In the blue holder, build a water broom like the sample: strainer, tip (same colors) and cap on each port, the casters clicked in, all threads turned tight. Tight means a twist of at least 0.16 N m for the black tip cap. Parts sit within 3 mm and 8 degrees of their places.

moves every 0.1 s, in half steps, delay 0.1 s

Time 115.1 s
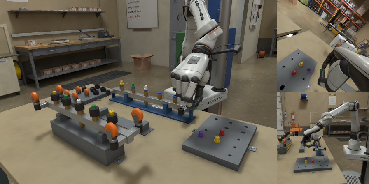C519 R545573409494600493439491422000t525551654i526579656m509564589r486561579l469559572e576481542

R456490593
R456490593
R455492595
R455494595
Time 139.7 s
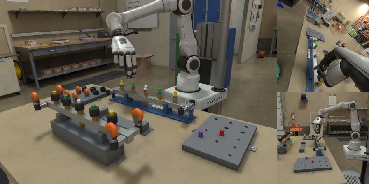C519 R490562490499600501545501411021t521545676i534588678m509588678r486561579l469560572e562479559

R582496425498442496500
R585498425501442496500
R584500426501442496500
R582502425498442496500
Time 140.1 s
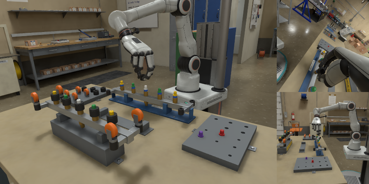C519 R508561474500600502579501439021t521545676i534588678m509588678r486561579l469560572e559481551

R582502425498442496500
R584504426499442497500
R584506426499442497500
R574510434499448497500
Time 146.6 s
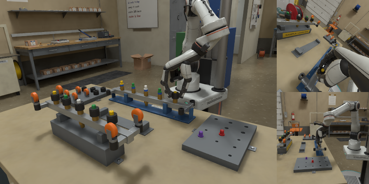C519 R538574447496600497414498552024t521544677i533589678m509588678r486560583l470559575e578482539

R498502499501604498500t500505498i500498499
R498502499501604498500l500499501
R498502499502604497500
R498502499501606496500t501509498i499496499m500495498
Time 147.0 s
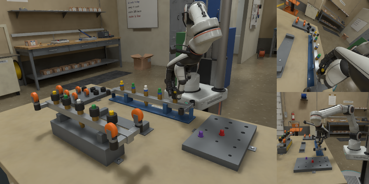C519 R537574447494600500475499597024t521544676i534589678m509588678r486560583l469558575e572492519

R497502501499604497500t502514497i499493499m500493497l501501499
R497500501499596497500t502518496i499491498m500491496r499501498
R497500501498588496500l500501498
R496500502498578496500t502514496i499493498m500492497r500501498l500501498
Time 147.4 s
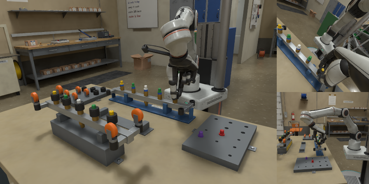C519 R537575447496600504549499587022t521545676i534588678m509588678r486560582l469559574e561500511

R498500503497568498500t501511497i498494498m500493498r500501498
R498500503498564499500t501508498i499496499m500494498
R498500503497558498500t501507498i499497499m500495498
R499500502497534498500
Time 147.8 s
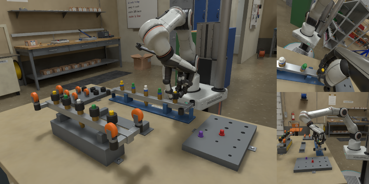C519 R537575447498600506585499552023t521544676i534589678m509588678r486561580l469559573e555499515

Rt501506499
Rt502509498i499496499
Rt501511498i499494499m499494498
Rt501509498i499496499m500495498
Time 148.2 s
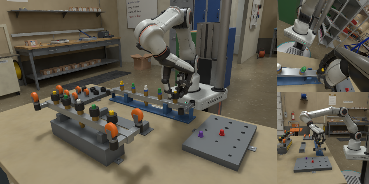C519 R537575447499600505590499544023t522544676i534589678m509588677r486561580l469559573e555497517

R499498502498498499500t500502499i500499499m500498499
R499498502498496499500t500499500i500501500m500501500
R501498503500494500500t500498500i500501500m500501500
R501498503500490500500t500498500i500502500m500502500
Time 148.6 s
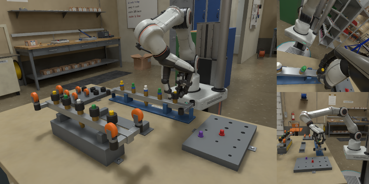C519 R537575447499600504588499547026t522543677i534591678m509590678r486561580l469559573e555497517

R501498503500472500500t500497500i500502500m500502500
R501498503500452500500t500495500i500505500m500505500r500499502l500499502
R503500502500440500500t500496500i500504500r500500505l500500504
R503498502502432501500i500502500r500498505l500499505
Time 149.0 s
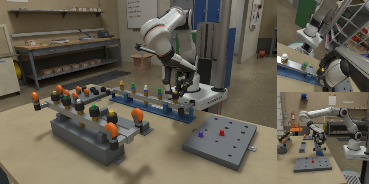C519 R537575447498600503574499567034t521539677i534594678m509594678r486560581l469559574e556499514

R503498502502422501500r500495506l502496506
R504500501501414503500r500497506l502496505
R505500503501404503500r500498505l501498504
R504498505502398501500
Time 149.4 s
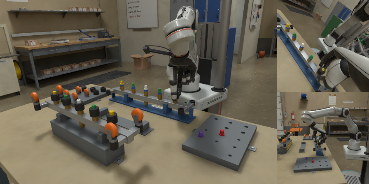C519 R537575446497600501521500598036t521538676i534595678m509595678r486556589l470555581e562499512

R504498505503396502500r500500503l500500502
R504498505501398503500l500500502
R504496505501398503500r500501502
R501496506499396502500
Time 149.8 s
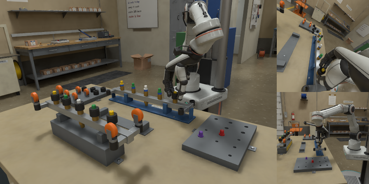C519 R537575447497600500446499584036t521538676i534595678m509595678r486556593l469555584e573491521

R501496506499398502500
R503496507499402502500
R502496504499406502500
R502496504497408501500
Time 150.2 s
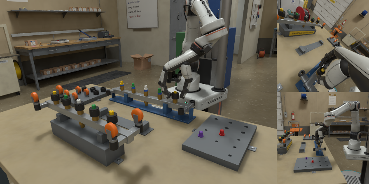C519 R538575447498600499403498523036t521538676i534595678m509595678r486557593l469555584e578481542

R501496506497410501500
R498496506497414501500
R499496504496420499500
R499496504496428499500
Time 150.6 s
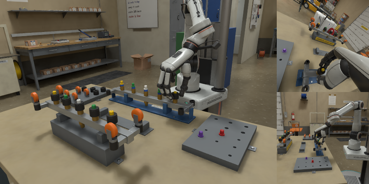C519 R538575447500600499413499451036t521538676i534595678m509595678r486557593l469555584e579477566

R497496505496440499500
R498498503497450498500
R498498503497458498500
R498496503497464501500
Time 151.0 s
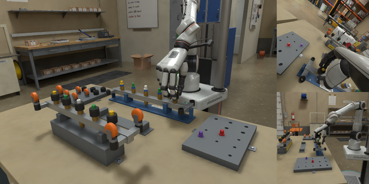C519 R538575448501600500436500423036t521538676i534595678m509595678r486557593l469555584e580478572

R497496501497468501500
R497498501497470498500
R496498502497472498500
R498498503498472499500
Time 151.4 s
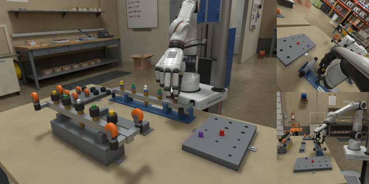C519 R537575448501600499460500409036t521538676i534595678m509595678r486557593l469555584e581478573

R499498502498472499500
R499498502498472499500
R499498502498470499500
R499498502501466498500
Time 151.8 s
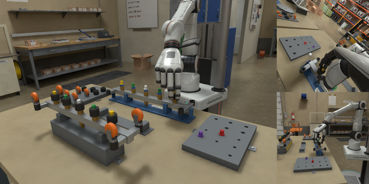C519 R538575448502600499478500402036t521538676i534595678m509595678r486557593l469555584e581478571

R497498501501464498500
R498498499498460499500
R499500502498454499500
R497500501499450497500
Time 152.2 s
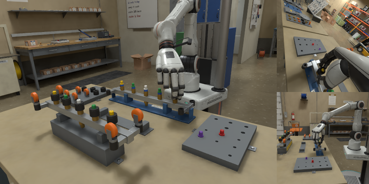C519 R537575448501600500512500401036t521538676i534595678m509595678r486557593l469555584e577477565

R497500501501444498500
R497500501501438498500
R499500502502434497500
R499500502502428497500
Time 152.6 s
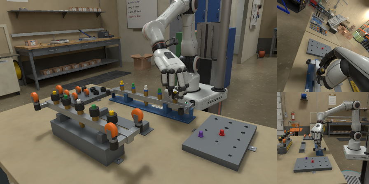C519 R537575448502600501555500417036t521538676i534595678m509595678r486557593l469555584e569479553

R497500501501422498500
R497500501503420499500
R500500500504418498500
R500502500504424498500
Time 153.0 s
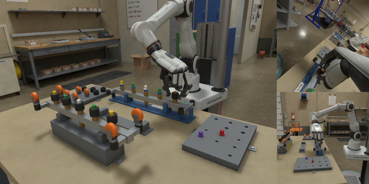C519 R537574448501600501590500456036t521538676i534595678m509595678r486557593l469555584e561483542

R500502500506454499500
R501500503506484499500
hold
hold
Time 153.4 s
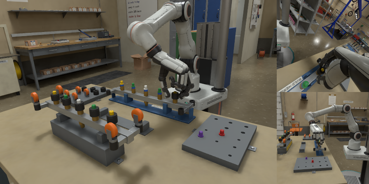C519 R537575447501600503599500484036t521538676i534595678m509595678r486557593l469555584e556488532

hold
hold
R501498503500472500500
R502498501500446500500
R503500499502460501500
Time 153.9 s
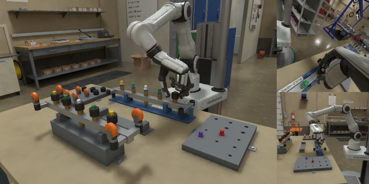C519 R537575447501600503600499498036t521538677i534595678m509595678r486557593l469555584e555491527

hold
R499498504
hold
Rt500502500i500496500m500498500
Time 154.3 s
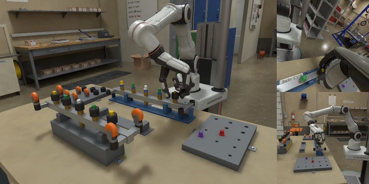C519 R537575447500600504600500509036t521538677i534595678m509595678r486557593l469555584e555492525

R499498504497502501500t500505500i500494500m500495500
R499496504494506501500i500494499
R499496504494506501500t500504500m500495500
R499498504497506501500t500501500m500500499
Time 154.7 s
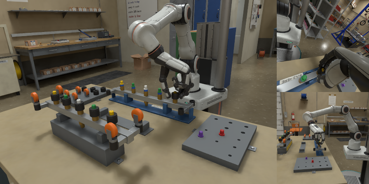C519 R537575447499600502600500506027t522542676i534590678m509591678r486557593l469555584e555491527

R499498504500506500500t500505498i499495499m500498499r500501498l501501498
R499498504500512500500t501512496i498493498m500495497r500500496l501501496
R499498504498536499500t501514496i498491498m499493498r500500496
R499496504497560501500t501510497i499493498m499495498r500500496l501501496
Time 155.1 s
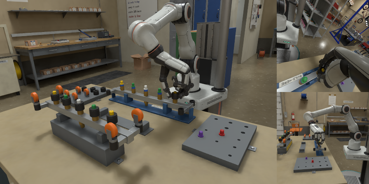C519 R537575447500600502600500501024t521545676i534589678m509590677r486557591l470556582e556490528

R499496504499574502500t502511497i499492498m500494498r500500496l501501497
R499496504499582502500t502513497i498491498m500493498r500501496l501501497
R499496504496584502500r500501496l500501497
R501496506496582502500r500501496l500501497
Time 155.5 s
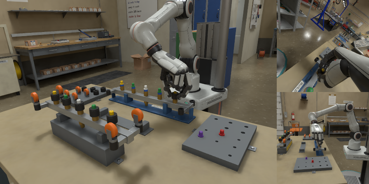C519 R537575448500600503583502444022t521545676i534589678m509590677r486558585l470557577e564482545

R500496507496578502500m500494498r499501496l500501497
R501498506496574502500t502512497m500495498r499501497l500501497
R501498506496566502500t502510497i499492497r499502498
R501498506498560503500t502509497m500496498r500502498l500501499
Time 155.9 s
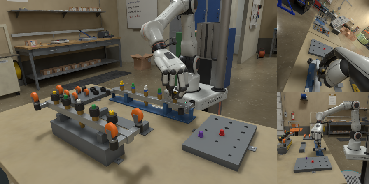C519 R537575448501600503544502410022t521545676i534589678m509590677r486558581l470559573e572478556

R499498504498554503500t502508498i499493498
R499498504498550503500t502509498m500495498r500502499
R499496504498544503500t502512497i498491498m500494498
R501498503499538504500t502513496
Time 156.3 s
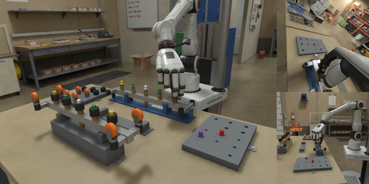C519 R537575448501600501503501400023t522545676i534589678m509590677r486561580l469560572e578477566

R501498503501534503500t501512497i498490497
R499498504501532503500t501511497i498491497
R501498503501532503500
R501498503501530503500
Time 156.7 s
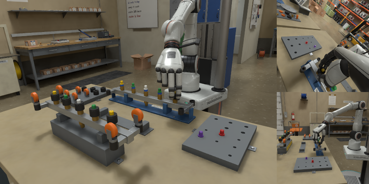C519 R538575448500600501476501403022t521546676i534589678m509590677r486561580l469560572e581478571

R499498504500530500500
R499498504500532500500
R501498503502532501500
R499498502502534501500
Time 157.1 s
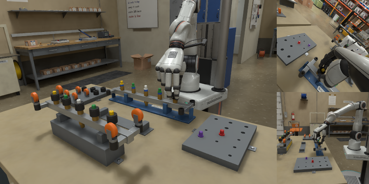C519 R538575448500600500453501412022t521545676i534589678m509590677r486561580l469560572e581478573

R499498502502540501500
R501498503502546501500
R501498503502556501500
R499498502501568503500
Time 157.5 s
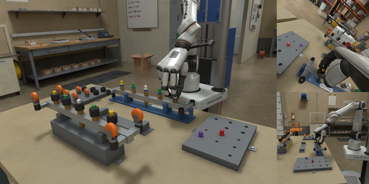C519 R538575448500600501429500430022t521545676i534589678m509589677r486561580l469560572e580478571

R500498500501580503500
R500498500502588501500
R498498499503592499500
R498498499503594499500
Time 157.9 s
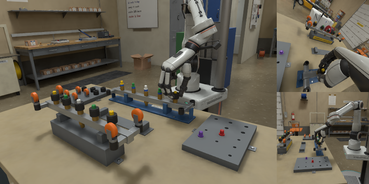C519 R538574447499600499402499481023t521545676i534588678m509589677r486561580l469560572e578478558

R498500499503598499500
R498500499503602499500
R498500499502602497500
R498500499502604497500
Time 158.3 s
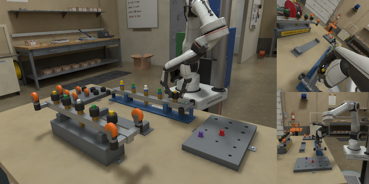C519 R538574447497600499421499561023t521545676i534588678m509589677r486561580l469560572e575486529

R498500499502606497500
R498502499502608497500t503511497i499493498m500496498
R497500501499608497500
R496500499498606496500
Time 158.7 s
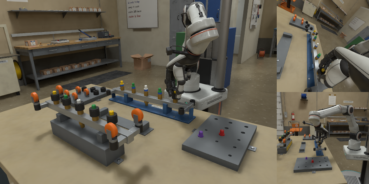C519 R537575447497600501480499598023t521545676i534588678m509589677r486561580l469560572e569495516

R496498502498596496500
R497498505498588496500
R497498505498580496500t503512497i498492498m499494498
R498496503498570496500t503514496i498491497m499493498
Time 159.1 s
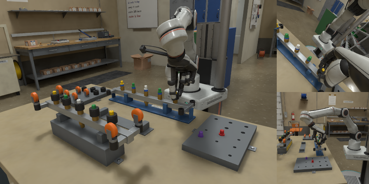C519 R537575447497600502559500581023t521545676i534588678m509589677r486561580l469560572e558499513

R498496503495540497500
R498496503495512497500
hold
hold
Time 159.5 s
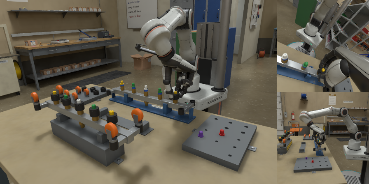C519 R537575447499600502577499563022t521545676i534588678m508589677r486561580l469560572e556498515

Rt503513497m500494498
R499496502497504501500
R498498503499526502500
R498498503500544500500t502511497i499491498m500495498
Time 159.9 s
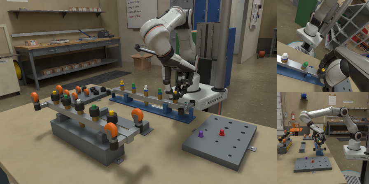C519 R537575447499600501579500561022t521545676i534588678m508589677r486561580l469560572e556497517

R498496503498534499500t502510497i499492498
Rt502509498
Rt503508498i498493498m500495498
R499498502m500496498
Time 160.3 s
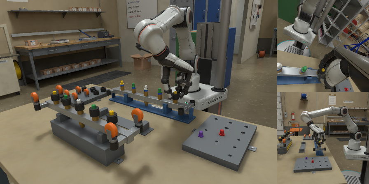C519 R537575447499600502590500544023t521545676i534588678m508589677r486561580l469560572e555496519

Rt502506499i499495499m500497499
R499498502500498500500t500502500i500498500m500499500
R499498502500494500500t499500500i501500500m500501500
R499498502500492500500t500499500i500501500m500501500
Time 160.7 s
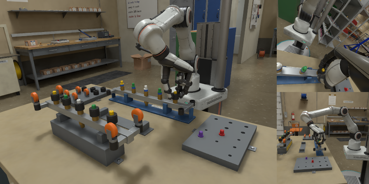C519 R537575447499600502589500545024t521544676i534589679m508590678r486561580l469560572e555496519

R501498503500490500500t500498500i500501500m500502500
R501498503500472500500t500497500i500502500m500502500
R501498503500450500500t500496499i500504499m500504499
R502498501500438500500i500503499
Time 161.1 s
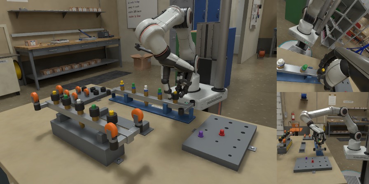C519 R537575447499600501583500555028t521542676i535591679m508593678r486561580l469560572e555497517

R503500499502434501500t500498500i500503500m500502500r500499501l500499501
R504500501502424501500i499502500m500500501r500497504l501497504
R506500502502416501500t500499501i499501500r500498504l501496505
R505500503501408503500t501499501r500498509l501498507
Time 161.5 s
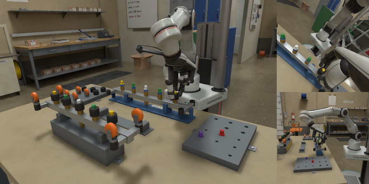C519 R537575447500600500546500589035t521539676i534595678m508596678r486560581l469558574e560499512

R505500503501400503500
R505498503502396501500r500500505l501500503
R504496505503396502500r500500503l500500502
R504496505501398503500r500500503l500500503
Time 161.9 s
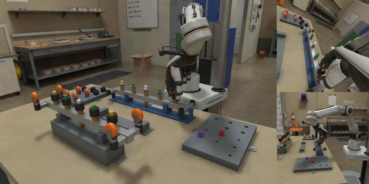C519 R537575446500600500465500594036t521538677i534595678m508595678r486558590l470556581e572492520

R504496505499396502500m501500500
R504496505499398502500r500499502l501500502
R502496504498400503500
R502496504499404502500
